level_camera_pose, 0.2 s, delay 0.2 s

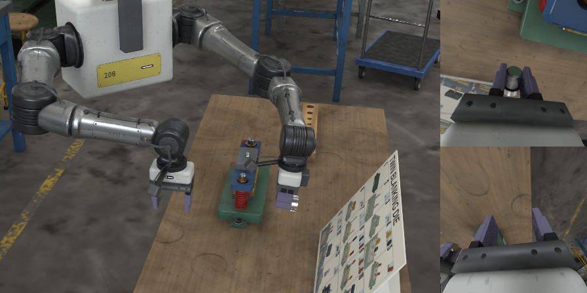R -89 874 1293, 0 100 0, -99 0 15, 64. L 186 919 1383, -11 99 2, 12 0 99, 27. Base. Camera 1003, 1 49 87, 100 -3 0
R478718573500600500401500515064 L546730596489599502512500599027 B500500500

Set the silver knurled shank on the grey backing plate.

L539713607434574510514499599000
